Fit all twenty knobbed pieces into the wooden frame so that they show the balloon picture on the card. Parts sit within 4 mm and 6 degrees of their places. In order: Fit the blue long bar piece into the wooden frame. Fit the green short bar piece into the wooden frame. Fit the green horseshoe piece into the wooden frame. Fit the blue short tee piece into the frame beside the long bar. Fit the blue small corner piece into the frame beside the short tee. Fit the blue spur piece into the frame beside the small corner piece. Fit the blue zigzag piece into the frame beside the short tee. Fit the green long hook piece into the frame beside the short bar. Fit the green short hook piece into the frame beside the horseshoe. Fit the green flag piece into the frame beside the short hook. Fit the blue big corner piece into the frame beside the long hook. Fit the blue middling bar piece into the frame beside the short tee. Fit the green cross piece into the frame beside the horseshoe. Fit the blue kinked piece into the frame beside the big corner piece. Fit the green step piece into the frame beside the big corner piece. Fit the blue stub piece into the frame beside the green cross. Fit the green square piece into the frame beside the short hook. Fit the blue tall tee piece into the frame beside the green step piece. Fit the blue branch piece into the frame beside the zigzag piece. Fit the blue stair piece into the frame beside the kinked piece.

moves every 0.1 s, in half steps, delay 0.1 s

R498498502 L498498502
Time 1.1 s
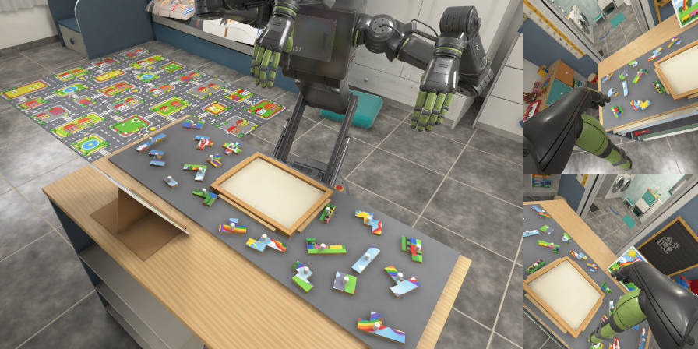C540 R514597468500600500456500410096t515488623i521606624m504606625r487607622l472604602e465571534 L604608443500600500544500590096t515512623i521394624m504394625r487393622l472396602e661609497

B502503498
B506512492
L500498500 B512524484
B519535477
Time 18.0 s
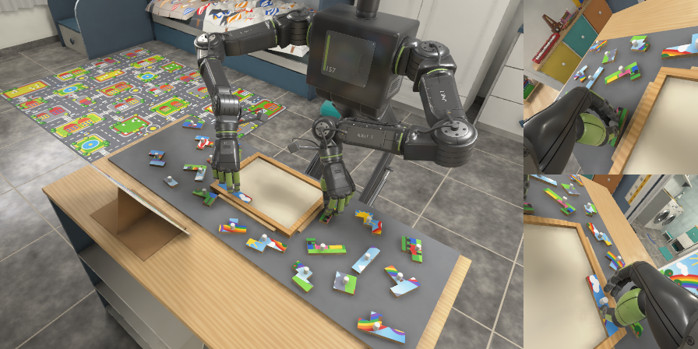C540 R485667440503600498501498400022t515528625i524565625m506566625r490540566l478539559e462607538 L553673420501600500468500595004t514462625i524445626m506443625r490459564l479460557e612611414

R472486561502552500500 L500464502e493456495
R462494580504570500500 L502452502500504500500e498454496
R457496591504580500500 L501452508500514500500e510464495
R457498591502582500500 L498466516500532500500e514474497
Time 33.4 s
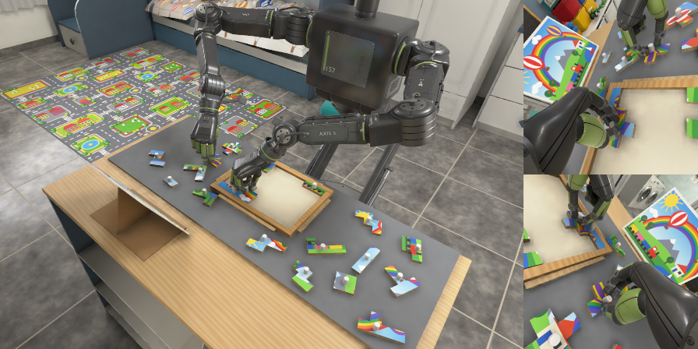C540 R464673479499600499482499402011t515534624i523562625m506559625r490540566l478539560e459594572 L495671440500600500600500503006t515464625i524445625m506443626r490460564l478460557e589601420

Rt499503500i500496500m500495500 Lt500505500i500494500m500494500
Lt500508500i500491500m500490500r500500501l500500501
Rt500498500i500496500m500500499 Lt500506500m500489501r500500502
Rt500501500i500501500m500499500 Lt500503500m500490501
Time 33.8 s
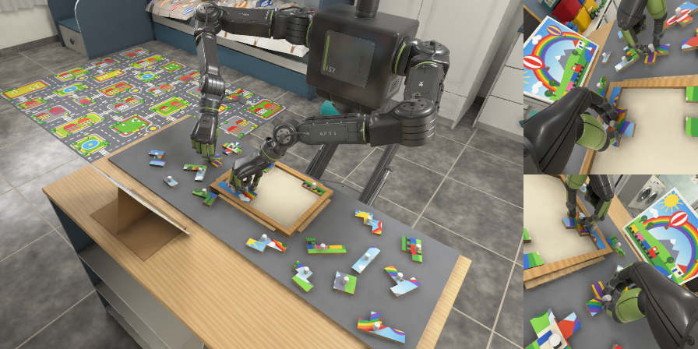C540 R464673479499600499482499402006t515536624i524559625m506554625r490540566l478539560e459594572 L495671440500600500600500504017t515470625i523437625m506439624r490460564l478460558e589601420

Ri500501500r500500498l501500499 Lm501490502l501500501
Ri500501500m500499500l501500498
Rt500502500m500499500r500500498 Lm501491502
Rt500502499m500499499r500501498l500500498 Lm501491502
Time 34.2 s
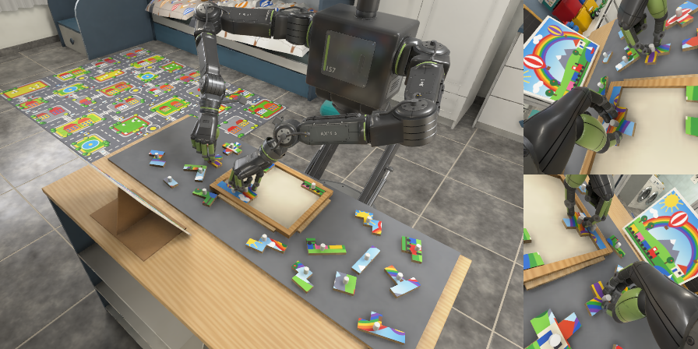C540 R464673479499600499482499402006t515536624i524559625m506554625r490540565l479539559e459594572 L495671439500600500600500504022t515472625i524435625m506436624r490460566l479460559e589601419

Ri500499500
Rm500498499 L498490502m501491503
Ri500498500m500499500 L500482502m501491503
L502472502m501495502
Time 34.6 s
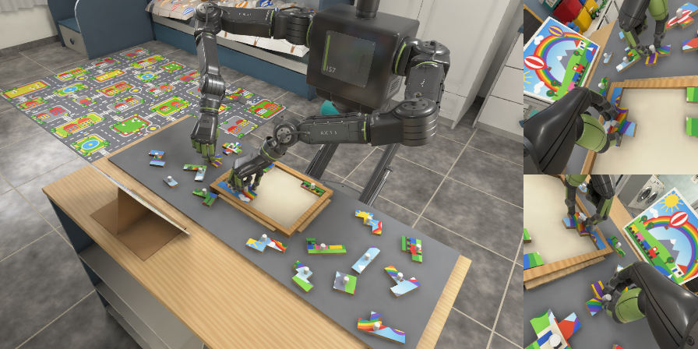C540 R464673479499600499482499402005t515536624i524559626m506553625r490541563l479539557e459594572 L495669439500600500600500504025t515472625i524434625m507430626r490460566l479460559e589601419

R502494502 L507466493500498500500m501500500
R504484502 L521470474500494500500m499506499e521478490
R504470500t500502500 L537480452500488500500m499507499e537482484
R504456498500502500500 L551490428502482500500m499505499e554492480
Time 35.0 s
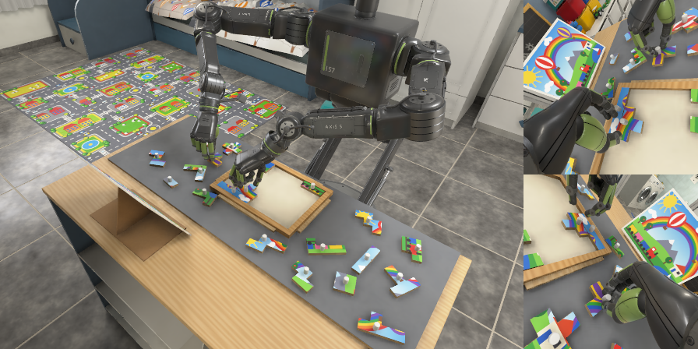C540 R464671479499600499482499402004t515536624i524559626m506553625r490541563l479539557e459594573 L498663436500600500600500507025t515472625i524434625m507431626r490460566l479460559e592597418

R506448495502506500500 L561496413502480500500e566498479
R515458486502522500500i499498499 L565498409500478500500m500501499e567496483
R526472477500540500500 L565498409500476500500e565498485
R535484466500556500500 L563498411500478500500e559500490
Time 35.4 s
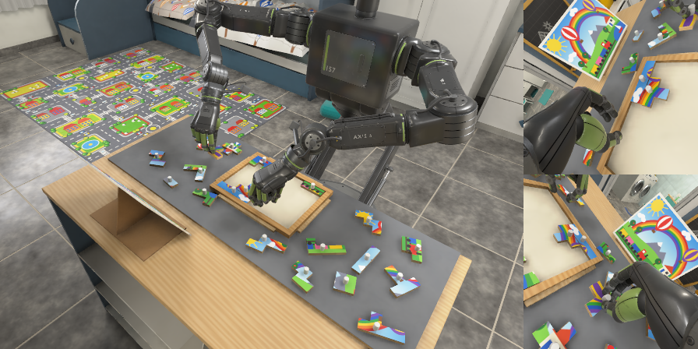C540 R466662477500600500470500405004t515536624i524559626m506553625r490541563l479539557e459590573 L511663417500600501597500523023t515472625i524434625m506434625r490460566l479460559e606595414

R542494456500568500500 L561498411500480500500e556500492
R547500451500576500500 L563500409500478500500e552500497
R547498451500580502500e516502366 L565498407500476500500e550500497
R547498451500580502500e532502358 L567498407500478498500e544502499
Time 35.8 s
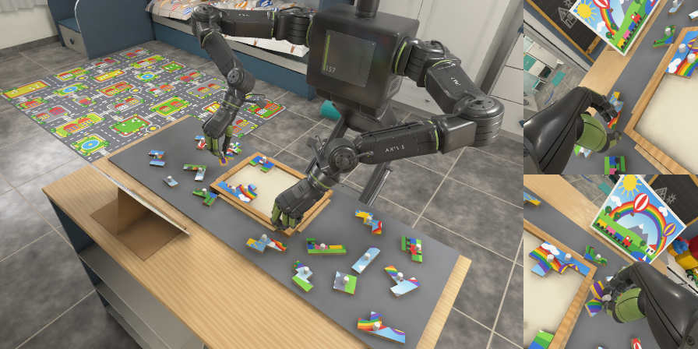C540 R475661467500600500426500432004t515536624i523559625m506553625r490541563l479539557e458591553 L525663396499600501592500539023t515472625i524434625m506435625r490460566l479460559e619595412

R545498451500578500500e544508365 L565496409500478500500e536500500
R544506455500576500500 L563498409500478500500
R542510460500570502500 L563496409498478500500
R533508468500554502500 L563498411498478498500
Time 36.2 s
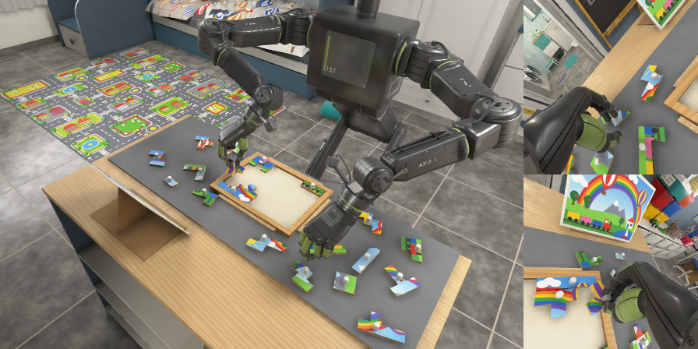C540 R485662456499600500401499484004t515536624i523559625m506553625r490541563l479539557e467593524 L539663376499600501584500554023t515472625i524434625m506435625r490460566l479460559e628596413

R520508482500536500500 L563498409500476498500
R507504493500518500500 L561496411500476500500e500504498
R500500500 L561498413500478500500
L559502413498478498500
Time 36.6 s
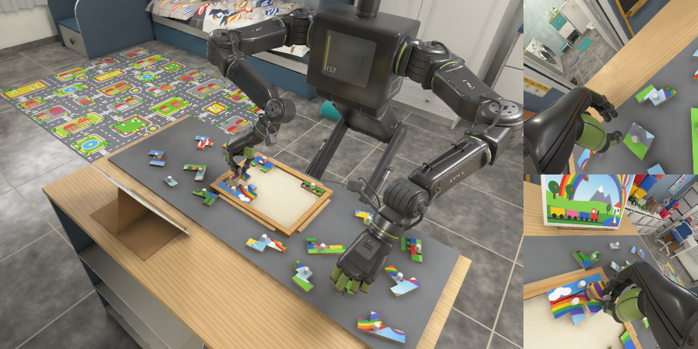C540 R489663452499600501400499508004t515536624i523559625m506553625r490541563l479539557e475597512 L553663355499600502573499568023t515472625i524434625m506435625r490460566l479460559e632597413

L556508420498480498500
L544508437498484500500
L526506461500490500500
L512502483
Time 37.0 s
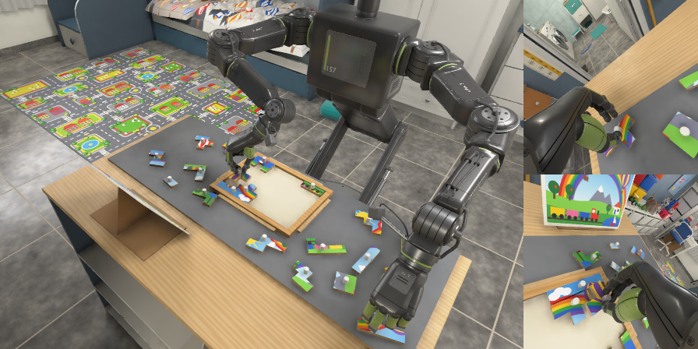C540 R489664452499600501400499508004t515536624i523559625m506553625r490541563l479539557e475596512 L564666339499600502563499578023t515472625i523434625m506435625r490460566l479460559e629601413

L504498498498498500500
hold
hold
hold
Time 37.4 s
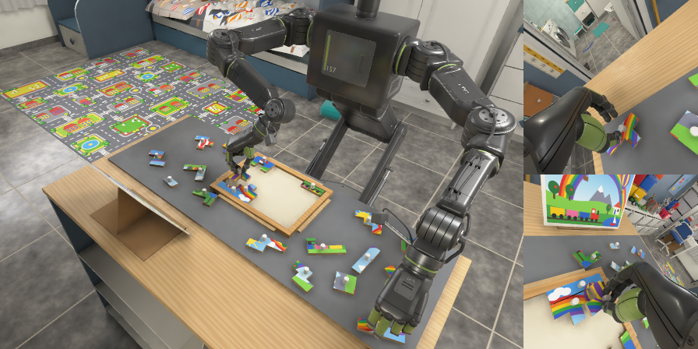C540 R489663452499600501400499508004t515536624i523559625m506553625r490541563l479539557e475596512 L565666337499600501562499579023t515472625i524434625m506435625r490460566l479460559e628602413

hold
L498496504
R496498504 L497494506
hold
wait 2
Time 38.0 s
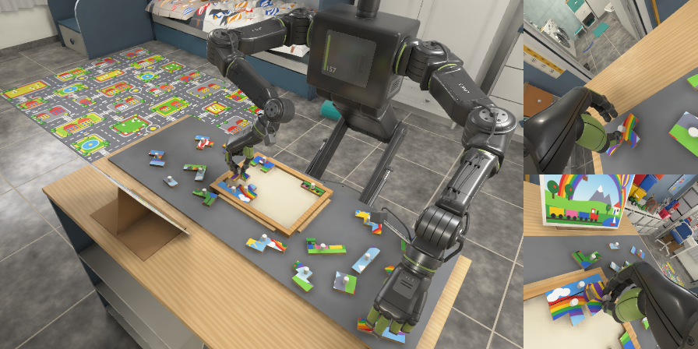C540 R488663452499600501400499508004t515536624i523559625m506553625r490541563l479539557e475596513 L565666338499600501562499578023t515472625i524434625m506435625r490460566l479460559e628601413

R499500506497508494500 L503508506t500497499i500501500
R499504512497514490500e494500505 L505520508r500500499l500500499
R499508510499510492500e498494502 L503524506r499500500l500501500e496508502
R500512504e504494496 L500522504r500500499
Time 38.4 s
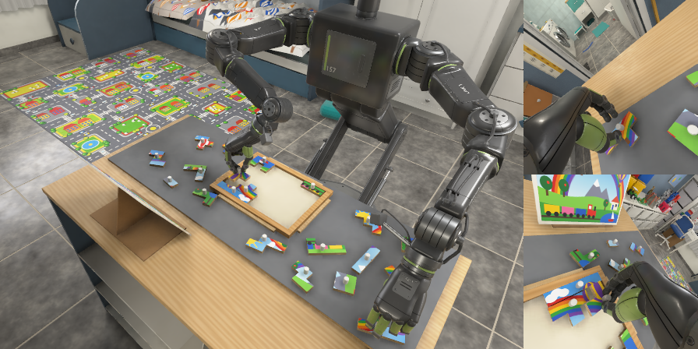C540 R488664453503600499401503513004t515536624i523559625m506553625r490541563l479539557e474596514 L565668338500600501562499579020t515470624i523435625m506435625r490460566l479460559e628603413

R500516502 L498516502r500500499l500500499
R500518502 L500512504r500500498
R500516504 L500502504
R500514504
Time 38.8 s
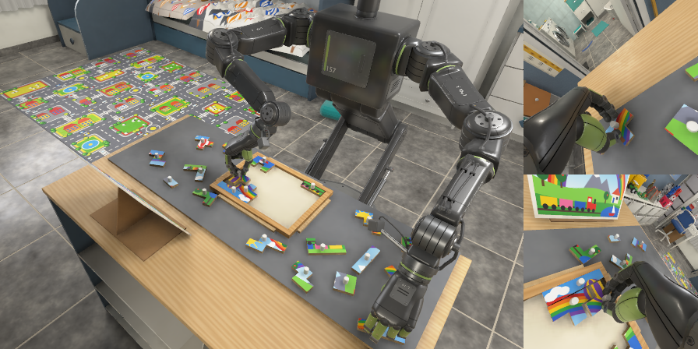C540 R488668454504600500401504514004t515536624i523559625m506553625r490541563l479539557e474597513 L566673338499600501562499579019t515469624i523435625m506435625r490460564l479461558e627604413

R500510500
R500506496
R500504496
R500502500498500500500
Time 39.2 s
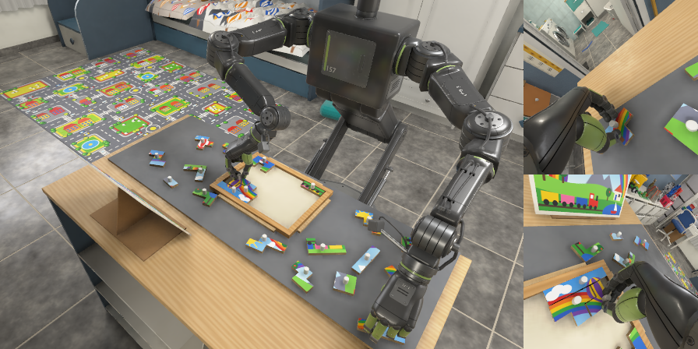C540 R489671453504600500401504514004t515536624i523559625m506553625r490541563l479539557e475598512 L566673338499600501562499579019t515469624i523435625m506435625r490460563l479461557e627604413

R500500502
R500500502
hold
hold
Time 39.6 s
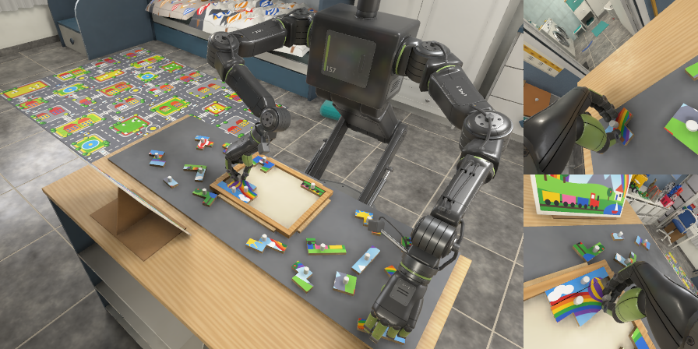C540 R489671453504600499401504514004t515536624i523559625m506553625r490541563l479539557e475599512 L566673338499600501562499579019t515469624i523435625m506435625r490460563l479461557e627604413

Rt501502500 Lt500498501i500504500m500504500r500500503l500500502
Rt500501500i500499500 L498498502t500497501i500505500
Rt500499500i500501500m500501500 Li500505500m500504500r500500502
Rt500496500i500503500m500504500 Lt500495500i500505500m500505500
